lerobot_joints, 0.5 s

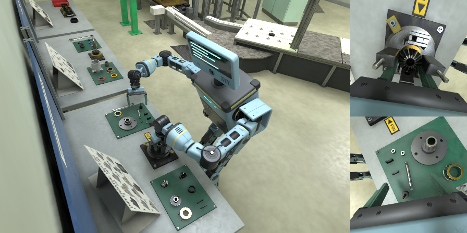R joints 96 81 -73 104 -71 71 -57, 462 -392 72, 13 45 -88, 96 -26 1, 110. L joints 107 16 -80 91 -98 96 -16, 500 26 72, 1 -3 -100, -100 0 -1, 56. Torso joints 420. Base. Camera 900 770 1134, -40 -60 -69, -86 51 5
{"right_j1.pos": 95.6, "right_j2.pos": 80.9, "right_j3.pos": -73.2, "right_j4.pos": 103.8, "right_j5.pos": -70.6, "right_j6.pos": 71.0, "right_j7.pos": -56.7, "right_grip.pos": 100, "left_j1.pos": 106.7, "left_j2.pos": 16.3, "left_j3.pos": -79.9, "left_j4.pos": 91.4, "left_j5.pos": -97.8, "left_j6.pos": 95.9, "left_j7.pos": -16.4, "left_grip.pos": 51, "t1.pos": 420.5, "forward.pos": 0.0, "left.pos": 0.0, "turn_left.pos": 0.0}

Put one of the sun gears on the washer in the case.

{"right_j1.pos": 95.6, "right_j2.pos": 80.9, "right_j3.pos": -73.2, "right_j4.pos": 103.8, "right_j5.pos": -70.6, "right_j6.pos": 71.0, "right_j7.pos": -56.7, "right_grip.pos": 100, "left_j1.pos": 106.7, "left_j2.pos": 16.1, "left_j3.pos": -80.0, "left_j4.pos": 90.8, "left_j5.pos": -97.5, "left_j6.pos": 96.1, "left_j7.pos": -16.6, "left_grip.pos": 64, "t1.pos": 420.4, "forward.pos": -0.2, "left.pos": -0.1, "turn_left.pos": 0.0}
